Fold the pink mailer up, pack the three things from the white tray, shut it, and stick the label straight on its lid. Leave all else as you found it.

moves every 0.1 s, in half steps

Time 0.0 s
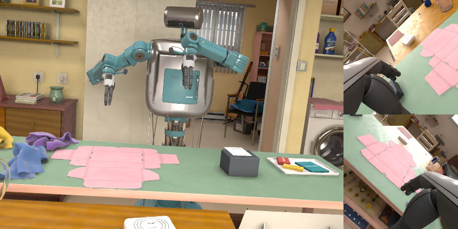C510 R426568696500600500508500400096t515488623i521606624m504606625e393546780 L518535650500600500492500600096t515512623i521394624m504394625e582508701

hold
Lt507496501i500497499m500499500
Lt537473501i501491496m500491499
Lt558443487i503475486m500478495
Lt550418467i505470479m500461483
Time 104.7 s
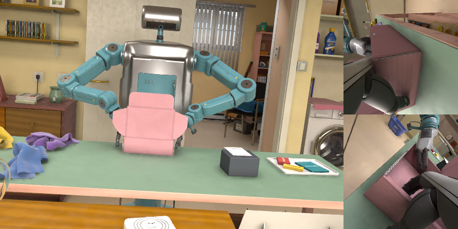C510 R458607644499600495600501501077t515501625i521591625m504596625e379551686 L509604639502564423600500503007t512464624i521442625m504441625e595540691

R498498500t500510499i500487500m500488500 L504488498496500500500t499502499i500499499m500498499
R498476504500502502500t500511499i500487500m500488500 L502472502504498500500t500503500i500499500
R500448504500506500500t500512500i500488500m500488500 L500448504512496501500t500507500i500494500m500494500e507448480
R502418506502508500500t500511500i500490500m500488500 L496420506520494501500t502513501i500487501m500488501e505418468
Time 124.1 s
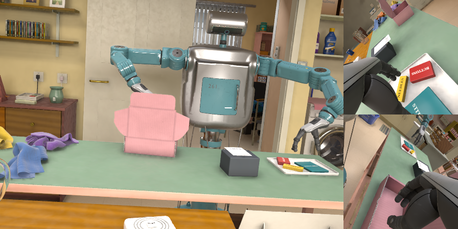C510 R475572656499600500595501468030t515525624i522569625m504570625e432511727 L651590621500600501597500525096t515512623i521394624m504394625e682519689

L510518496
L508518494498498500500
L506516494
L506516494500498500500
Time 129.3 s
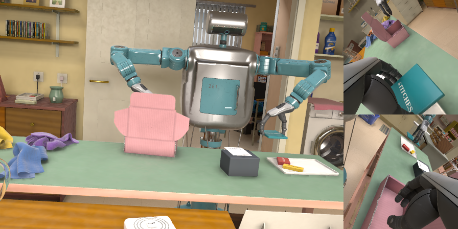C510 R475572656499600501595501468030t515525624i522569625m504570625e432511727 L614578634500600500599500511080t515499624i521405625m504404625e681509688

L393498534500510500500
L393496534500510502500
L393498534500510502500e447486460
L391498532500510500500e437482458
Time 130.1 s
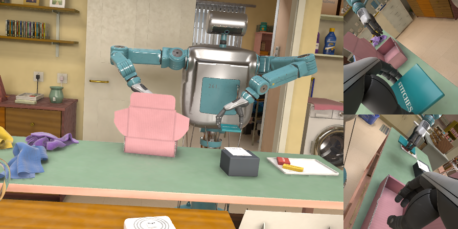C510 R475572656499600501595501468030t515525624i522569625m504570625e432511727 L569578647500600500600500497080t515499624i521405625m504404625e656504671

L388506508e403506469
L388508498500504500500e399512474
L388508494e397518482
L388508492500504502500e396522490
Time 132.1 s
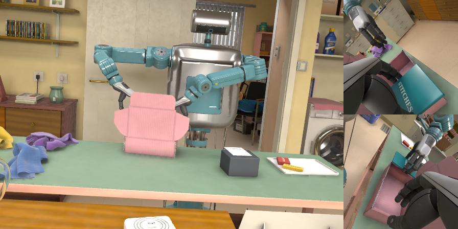C510 R451572655499600500595501468030t515525624i522569625m504570625e411511726 L506581645500600500600500493080t515499624i521405625m504404625e597513665

B500447502
B500454502
B500466501
B500481500
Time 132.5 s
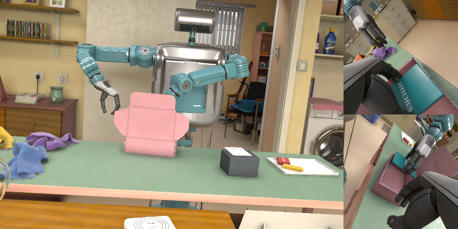C510 R433573654499600500595501468030t515525624i522569625m504570625e391511725 L487581644500600500600500494080t515499624i521405625m504404625e577513665

hold
hold
hold
hold
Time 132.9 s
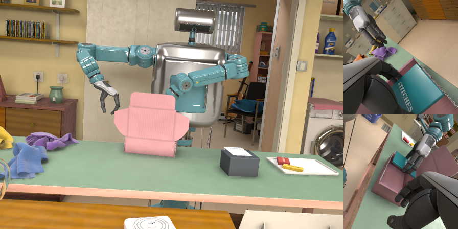C510 R433572654499600500595501468030t515525624i522569625m504570625e389511725 L488581644500600500600500494080t515499624i521405625m504404625e576513665

hold
L500500500
hold
hold
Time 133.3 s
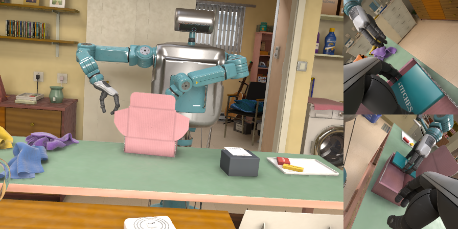C510 R433572654499600500595501468030t515525624i522569625m504570625e389511725 L488581644500600500600500494080t515499624i521405625m504404625e576513665

L494526492500502500500e490534504
L491554484e482568509
L493576486500502498500e479586515
L498580494e483580517
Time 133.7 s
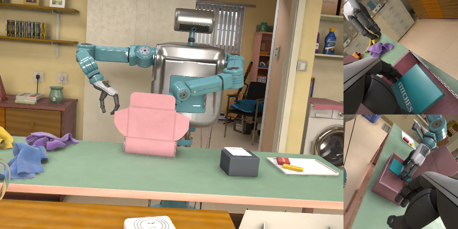C510 R433572654499600500595501468030t515525624i522569625m504570625e389511725 L487592641500600500600500492080t515499624i521405625m504404625e573525666

L500578498e487576521
L500570498e485570525
L500558498e485554523
L500540498
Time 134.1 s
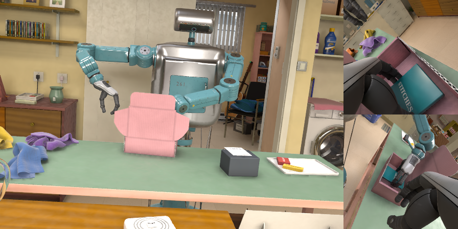C510 R433572654499600500595501468030t515525624i522569625m504570625e389511725 L487606641500600500600500492080t515499624i521405625m504404625e570539671

L500520498
L498506500
hold
L500500500
hold
Lt500491501i500506501m500503501
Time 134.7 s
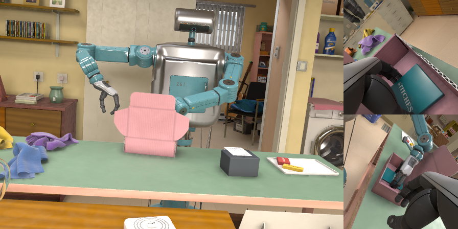C510 R433572654499600500595501468030t515525624i522569625m504570625e389511725 L487607641500600500600500492080t515500624i521405625m504404625e569540672

Lt500501500i500501500m500501500
Li500499500m500499500
Lt500501500i500498500m500498500
Lt500501500i500497500m500497500
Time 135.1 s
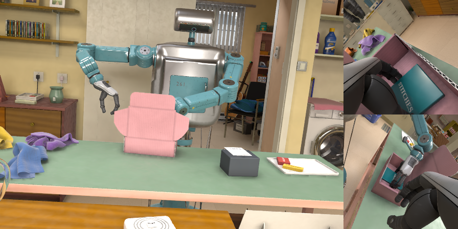C510 R433572654499600500595501468030t515525624i522569625m504570625e389511725 L487607641500600500600500492084t515502624i521403625m504403625e569540672

Lt500502500i500497500m500497500
Lt500508500i500495500m500491500
Lt500510499i500494499
Li500495499m500493500
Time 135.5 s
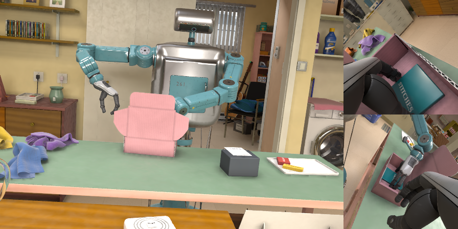C510 R433572654499600500595501468030t515525624i522569625m504570625e389511725 L487607641500600500600500492096t515511623i521397625m504394625e569540672

hold
Lt500501500m500499500
Lm500501500
hold
hold
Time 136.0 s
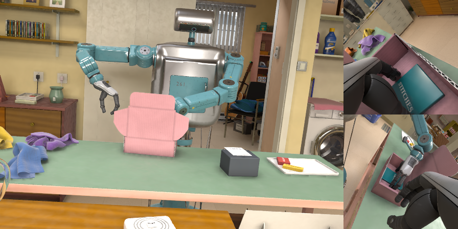C510 R433572654499600500595501468030t515525624i522569625m504570625e389511725 L487607641500600500600500492096t515513623i521394624m504394625e569540672

R486500501500502500500 L500486500
R460500506500504500500 L500460500
R429502511500508500500 L500430500
R407502516500512498500 L502408500
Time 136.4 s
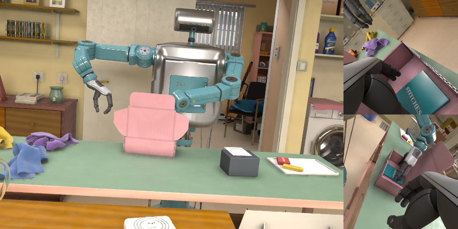C510 R423572655499600500593501464030t515525624i522569625m504570625e389508728 L487597641500600500600500492096t515512623i521394624m504394625e571537670

R403502516500512498500 L520404505
R415500512500510500500 L550416512e571452479
R446500508500506500500 L577436519e595460484
R476500505 L593452522e606470495
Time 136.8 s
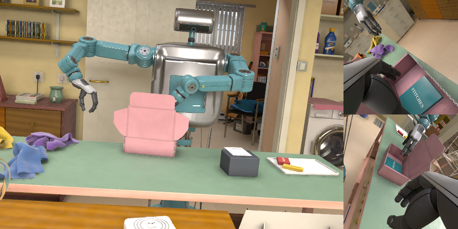C510 R408573658501600500591500459030t515525624i522569625m504570625e389504731 L498581644500600499600500492096t515513623i521394624m504394625e585527666

L601466520e608482507
L606476511502502500500e605488517
L608488499e595494522
L609498485502504500500e585500526
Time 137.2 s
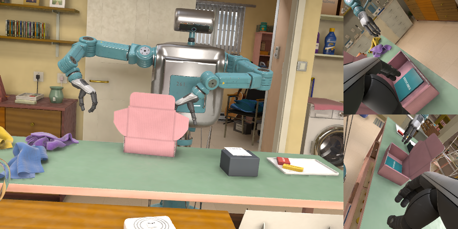C510 R408573658500600500591500459030t515525624i522569625m504570625e389504731 L520576645500600499600500491096t515513623i521394624m504394625e606524668

L609502477502504500500
L609504475502504500500
L609504475500504498500
L607504475500504498500
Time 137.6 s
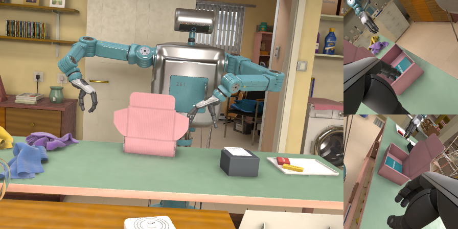C510 R408573658500600500591500459030t515525624i522569625m504570625e389504731 L542577640500600499599500488096t515513623i521394624m504394625e621525675

L607504475500504500500e551496532
L607504475500504500500e545494530
L607502475500504498500e539494528
L607504477502504498500e533498525
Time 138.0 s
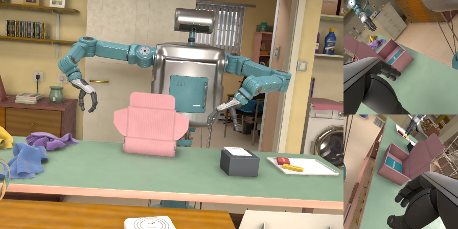C510 R408573658500600500591500459030t515525624i522569625m504570625e389504731 L565578635500600500599500485096t515513623i521394624m504394625e631525682

L607504475500504500500e527496521
L607504475500504500500
L607502475500504498500
L607502477500504498500
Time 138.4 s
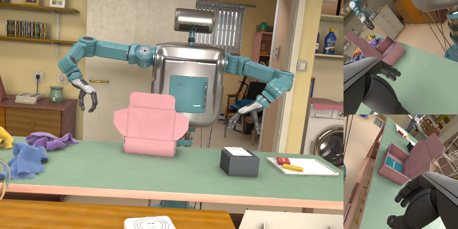C510 R408572658500600500591500459030t515525624i522569625m504570625e389504731 L587578630500600500598500482096t515513623i521394624m504394625e636524686

L599502478500504498500
L585502482
L559502487500502500500
L526500493
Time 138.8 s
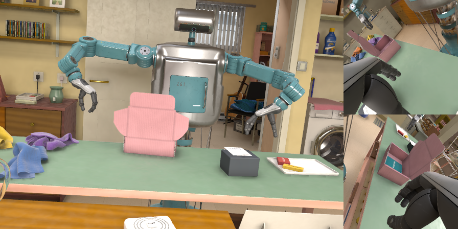C510 R408573658500600500591500459030t515525624i522569625m504570625e389504731 L603579626499600500598501481096t515513623i521394624m504394625e637524687

hold
R498500500
L500500500500500498500
B500501500
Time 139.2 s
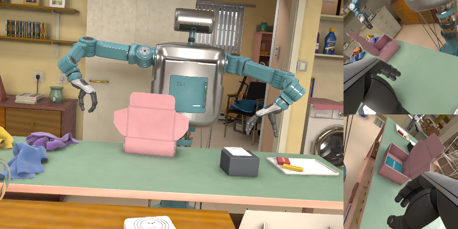C510 R408573658500600500591500459030t515525624i522569625m504570625e389504731 L603579626500600500598500480096t515513623i521394624m504394625e637524686

B500510500
B500525500
B500539500
B500547500
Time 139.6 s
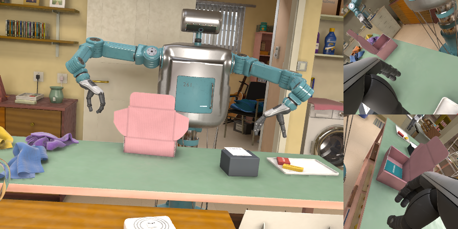C510 R420573658500600500591500459030t515525624i522569625m504570625e398504732 L615579627500600500598500480096t515513623i521394624m504394625e646524687

B500548499
L498500500 B500540499
B500525500
hold
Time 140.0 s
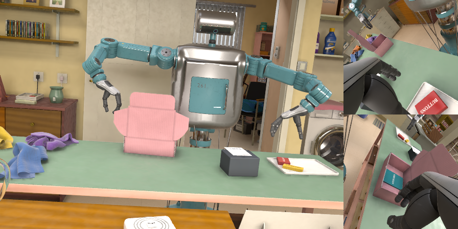C510 R436572659500600500591500459030t515525624i522569625m504570625e416504733 L631579627500600500598500480096t515513623i521394624m504394625e663524687

hold
hold
hold
hold
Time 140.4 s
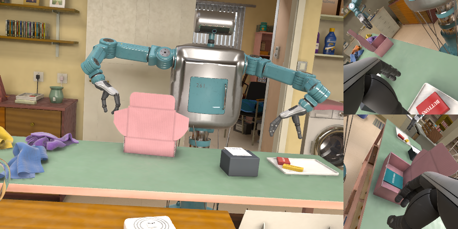C510 R434572659500600500591500459030t515525624i522569625m504570625e415504733 L629579627500600500598500480096t515513623i521394624m504394625e663524687

hold
hold
L500520502t500492501i500504501m500504500
L500542502t500486501i500509501m500510500
